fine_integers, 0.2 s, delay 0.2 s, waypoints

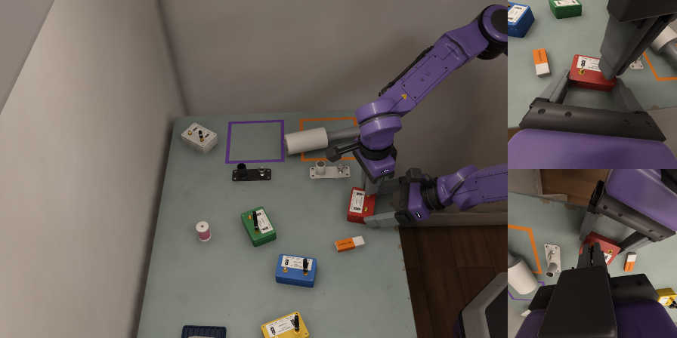R 586 -65 860, 0 0 -100, -41 91 0, 7. L 576 -42 822, 85 -14 -51, -17 -99 -1, 79. Base. Camera 703 692 1815, 12 -64 -76, -99 -8 -8
58588,-6535,85978,6587,-30703,18,750,57563,-4166,82154,26519,-2351,15124,7948,0,0,0

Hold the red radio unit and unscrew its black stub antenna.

58645,-6393,86028,20761,-23629,-24,50,57434,-4186,82186,26481,-2200,15106,6950,3,0,-1
